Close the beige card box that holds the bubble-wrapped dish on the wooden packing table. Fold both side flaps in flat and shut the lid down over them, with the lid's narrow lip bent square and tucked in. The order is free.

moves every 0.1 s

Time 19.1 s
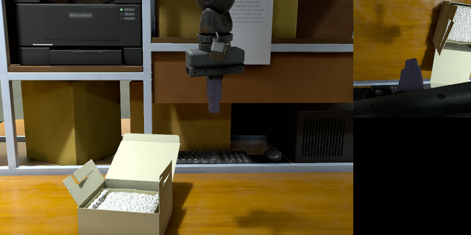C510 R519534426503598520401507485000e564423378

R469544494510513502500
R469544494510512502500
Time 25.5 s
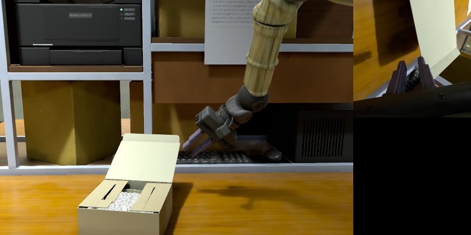C510 R510567477432568528427434482022e556466410

R507511527497498503500
R497524519499500501500
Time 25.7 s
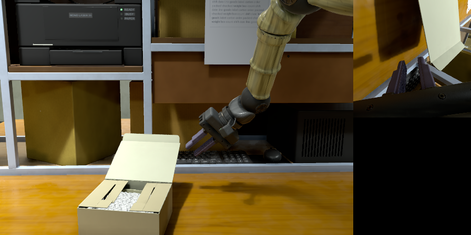C510 R511570482431567526428433483022e560471415

R485522512
R478510507501500500500
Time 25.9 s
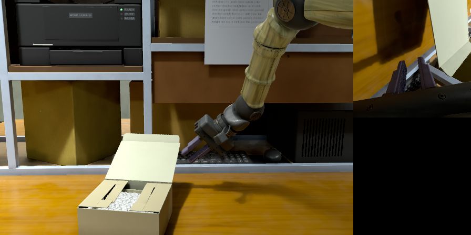C510 R506575485431567526428433483022e560477417

R483489498504498499500
R491472489508496497500
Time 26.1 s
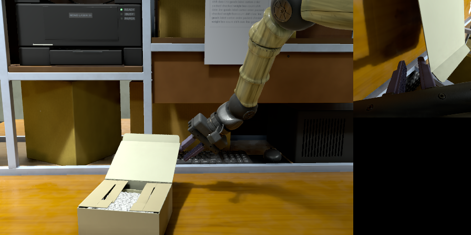C510 R503571484431567527428434479022e558478416

R497464483510495495500
R497467479510494494500e486464474
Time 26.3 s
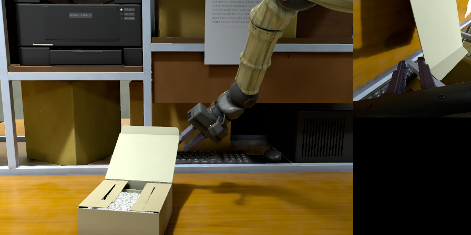C510 R503565481432567529427438473022e556469411

R495472477509494492500
R494475474509495491500
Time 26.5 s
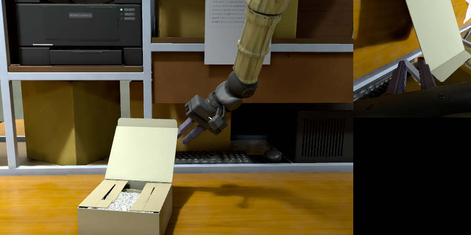C510 R503559476435569531425444465022e553462405

R494477471509496491500
R495480469508496490500
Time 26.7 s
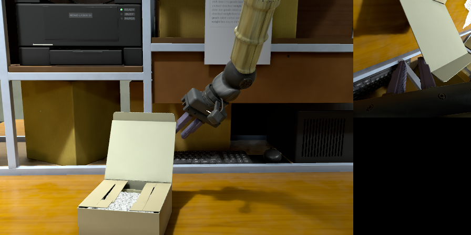C510 R501553468439571535422454458022e550455398

R495485468507496488500
R494489467507496487500
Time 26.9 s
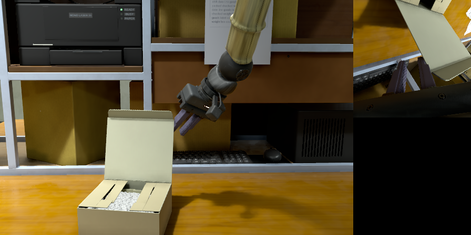C510 R500550461445575537419464453022e548450390

R494493466507497486500e485485460
R494497466507498485500
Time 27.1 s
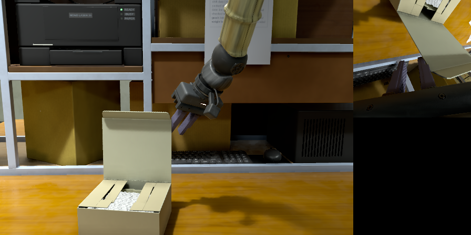C510 R499548454452578540417475450022e545446382

R492502465506498484500
R492504467505498484500
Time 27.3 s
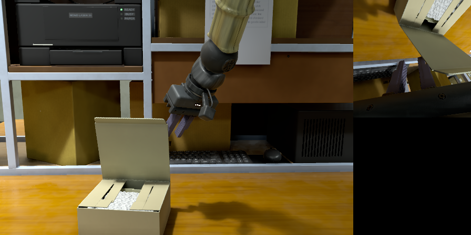C510 R497549446461582543416487447022e543444374

R495502482503500489500e515487512
R497495497501501493500e531484536
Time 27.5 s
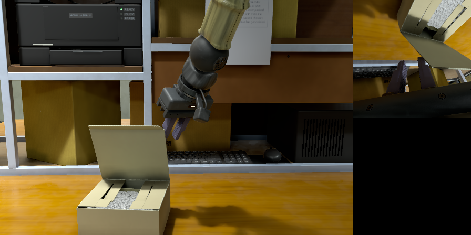C510 R496549443467583545415495448022e545441375

R500488502499502495500
R501487500498502496500
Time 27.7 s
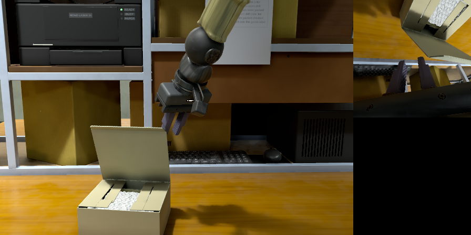C510 R497546444471585544414497449022e552438383

R499488498499501496500
R499490500499501495500
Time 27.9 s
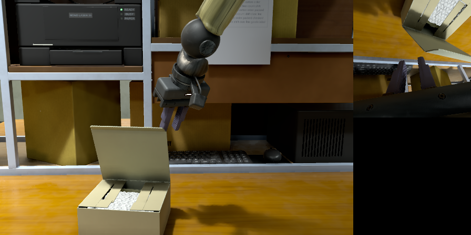C510 R496544443474586544414500449022e556436388

R499490500498501495500
R494486494498502493500e503500504
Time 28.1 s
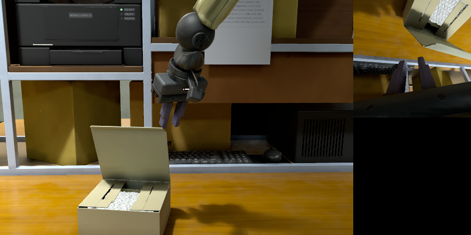C510 R496542443477587543413502450022e559436390

R483479484497504488500e492505497
R475482476496504484500
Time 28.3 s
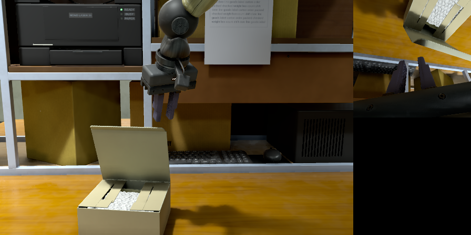C510 R493538440486590542412508452022e557437390

R475493476495504482500
R483506484496503486500
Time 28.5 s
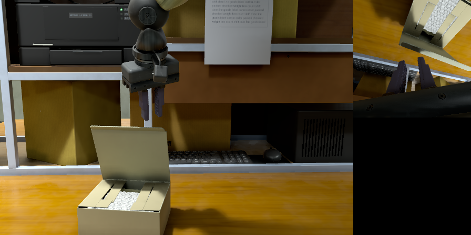C510 R486536434502593537413520454022e551442389

R493516493498502493500
R501514498
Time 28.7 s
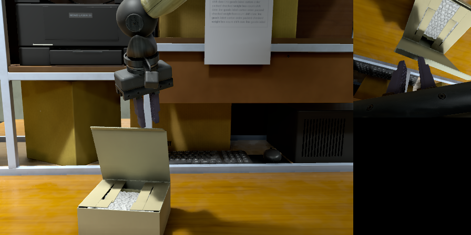C510 R486540433506593536413523455022e548448388

R502506500
hold
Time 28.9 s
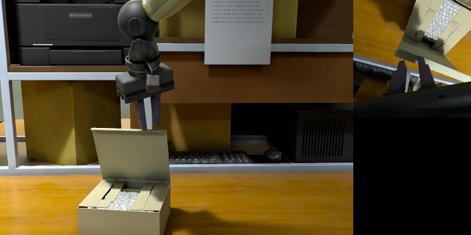C510 R486541433506593537414523455022e547448389

R499500500
hold
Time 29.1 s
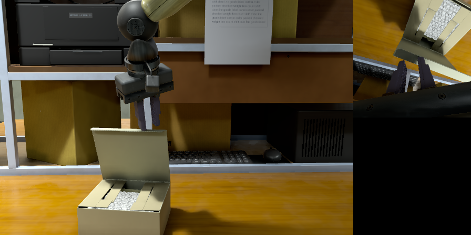C510 R486541433506593537414523455022e547448389

R500499499
R499499496503498500500
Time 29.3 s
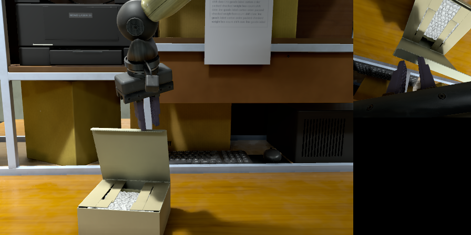C510 R486541433505593537414523455022e547448389

R499500494505497499500
R500504495
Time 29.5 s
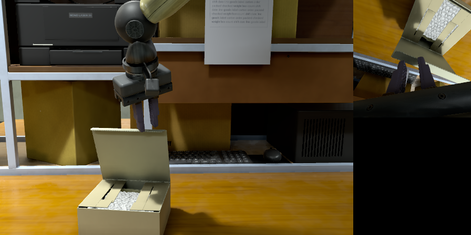C510 R485541431505591540415525454022e546448386

R501509501
R502510505500500500500
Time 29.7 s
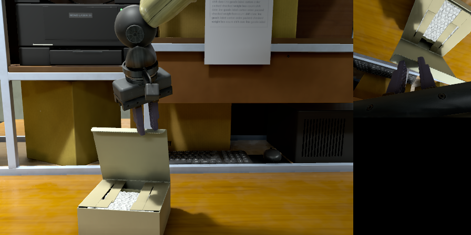C510 R485544431505591541415526454022e545449386

R502507504
R501504501
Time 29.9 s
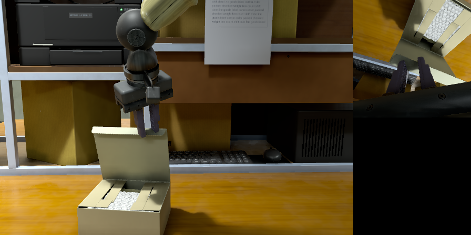C510 R485544432505591541415526454022e545449386

R501501501
R501495501
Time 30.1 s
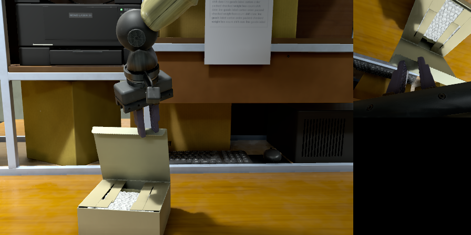C510 R486544432505591541415526454022e545449386

R499489504
R495484518
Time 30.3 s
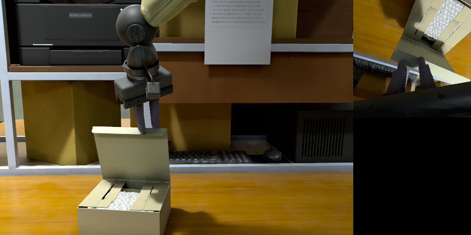C510 R485541434505591541415526454022e546449387

R492487529
R496503527
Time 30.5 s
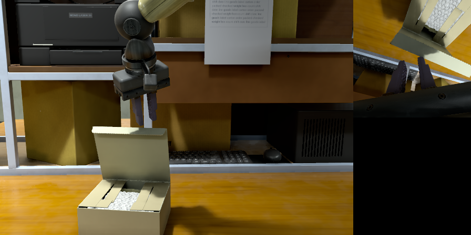C510 R483539441505591541415525454022e546451389

R499516515
R499520496
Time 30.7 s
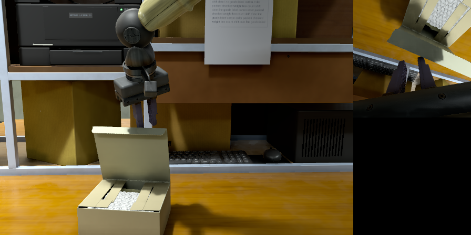C510 R483544443505591541415526454022e545455391

R498519482
R497520471e493501490
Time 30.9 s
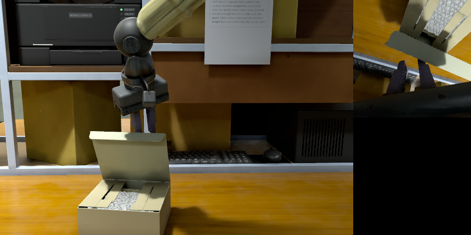C510 R483548438505591541415526454022e544456390

R495523466
R495527467
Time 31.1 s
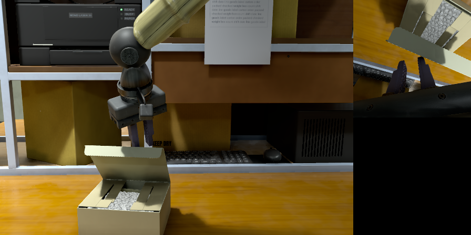C510 R482552432505591541415526454022e542456387

R496531471
R498536476
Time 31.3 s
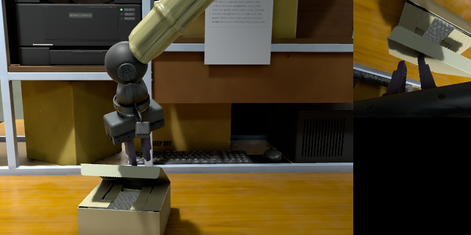C510 R481561424505591541415526454022e539459384

R498535482
R499528488
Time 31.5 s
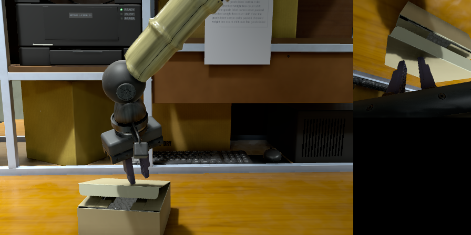C510 R481567422505591541415526454022e536463382

R500520493
R501514495
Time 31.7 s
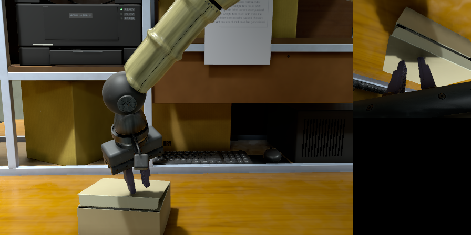C510 R481572420505591541415526454022e534466381

R500509497
R499505499
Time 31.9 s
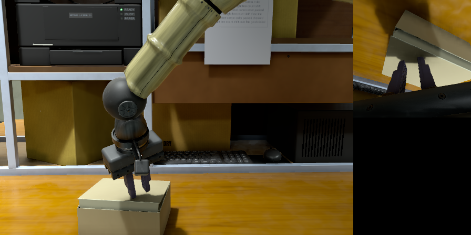C510 R481574419505591541415526454022e534468380

hold
hold
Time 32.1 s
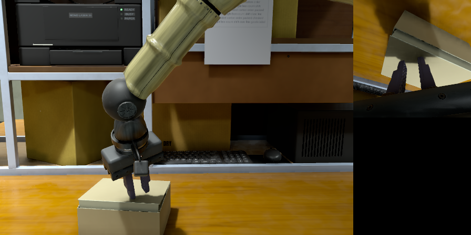C510 R481574419505591541415526454022e534468380

hold
hold
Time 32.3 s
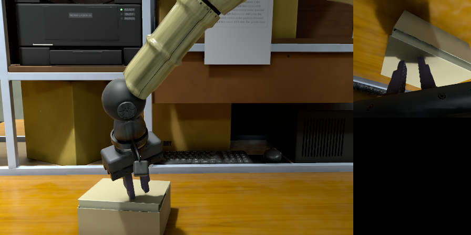C510 R481574419505591541415526454022e534468380

hold
hold
R501499501
